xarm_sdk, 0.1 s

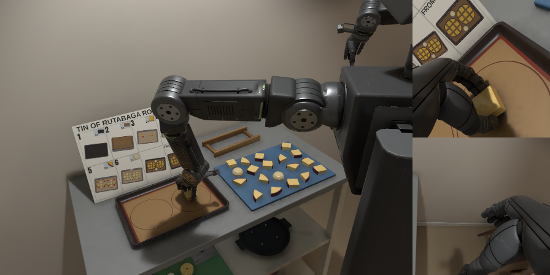R 568 21 429, 0 0 -100, 100 0 0, 81, tips 13 -10 103, 18 89 104, 3 90 105, -11 90 102, -24 88 86. L 242 560 24, -1 0 -100, -76 -65 0, 34, tips 12 -16 104, 20 -62 106, 5 -63 105, -9 -36 47, -18 -35 43. Base. Camera -582 280 781, 83 21 -51, 21 -98 -6
right.set_servo_cartesian([568.2, 21.4, 429.4, -179.9, 0.1, 90.0])
right.set_gripper_position(850)
right.move_thumb(12.5, -10.4, 103.3)
right.move_index(17.8, 89.0, 104.3)
right.move_middle(3.3, 89.6, 105.3)
right.move_ring(-10.5, 89.9, 102.2)
right.move_little(-23.7, 87.8, 85.8)
left.set_servo_cartesian([242.1, 560.0, 24.0, 179.9, 0.4, -49.3])
left.set_gripper_position(361)
left.move_thumb(11.6, -16.0, 104.2)
left.move_index(19.8, -62.5, 105.5)
left.move_middle(5.0, -63.0, 105.2)
left.move_ring(-8.7, -36.0, 47.2)
left.move_little(-18.3, -34.8, 42.6)
base.move(0.0, 0.0, 0.0)

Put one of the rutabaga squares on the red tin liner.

right.set_servo_cartesian([568.2, 21.1, 429.5, -179.9, 0.1, 90.0])
left.set_servo_cartesian([242.4, 559.7, 41.0, 179.9, 0.4, -49.2])
left.set_gripper_position(414)
left.move_thumb(11.6, -13.0, 104.2)
left.move_index(19.8, -66.5, 105.5)
left.move_middle(5.0, -66.0, 105.2)
left.move_ring(-9.0, -35.4, 47.0)
left.move_little(-17.9, -34.9, 42.5)
base.move(-0.2, -0.1, 0.0)
